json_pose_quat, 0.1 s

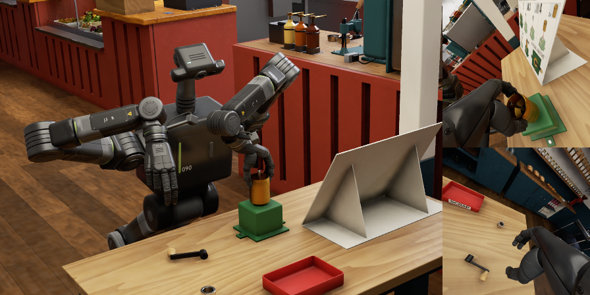R 433 -282 1043, 0 0 -100, 93 -37 0, 47, tips 15 16 124, 24 78 126, 7 78 126, -10 40 66, -21 39 60. L 410 18 996, 0 0 -100, 13 -99 0, 51, tips 16 -15 124, 23 -82 125, 5 -80 125, -10 -43 56, -22 -41 51. Base. Camera 1904 -1036 1736, -80 50 -33, 55 84 -6
{"right": {"position": [0.433, -0.282, 1.043], "rotation": [0.001, 0.829, 0.560, 0.000], "gripper": 0.047, "thumb": [0.015, 0.016, 0.124], "index": [0.024, 0.078, 0.126], "middle": [0.007, 0.078, 0.126], "ring": [-0.010, 0.040, 0.066], "little": [-0.021, 0.039, 0.060]}, "left": {"position": [0.410, 0.018, 0.996], "rotation": [0.002, -0.998, -0.068, 0.002], "gripper": 0.051, "thumb": [0.016, -0.015, 0.124], "index": [0.023, -0.082, 0.125], "middle": [0.005, -0.080, 0.125], "ring": [-0.010, -0.043, 0.056], "little": [-0.022, -0.041, 0.051]}, "base": [0.000, 0.000, 0.000]}

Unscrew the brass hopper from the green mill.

{"right": {"gripper": 0.048, "thumb": [0.015, 0.015, 0.124]}, "left": {"position": [0.412, 0.016, 0.995], "rotation": [0.000, -0.983, -0.184, 0.001], "gripper": 0.037, "thumb": [0.017, -0.018, 0.124], "index": [0.023, -0.080, 0.125], "middle": [0.006, -0.078, 0.126], "ring": [-0.011, -0.043, 0.056], "little": [-0.021, -0.041, 0.051]}}
